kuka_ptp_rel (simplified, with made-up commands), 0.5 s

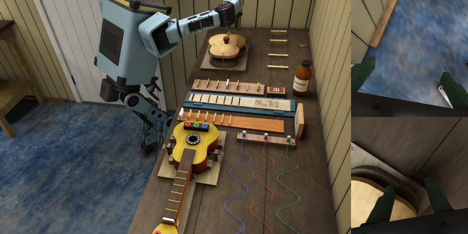R joints 128 36 -103 80 -79 87 -43, 585 -239 994, 0 0 -100, 100 -7 0, 51. L joints 25 3 26 26 -112 35 49, 260 272 361, 38 -36 -85, -70 -72 -1, 110. Torso joints 423. Base. Camera -680 -1447 1825, 40 63 -66, 79 -60 -10

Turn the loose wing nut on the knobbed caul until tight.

R: PTP_REL {A1 0.08, A2 5.54, A3 0.12, A4 1.76, A5 -1.01, A6 0.65, A7 -3.61}
R: GRIP(50.7)
L: PTP_REL {A1 0.04, A2 0.03, A3 0.05, A4 -0.12, A5 0.08, A6 0.02, A7 -0.14}
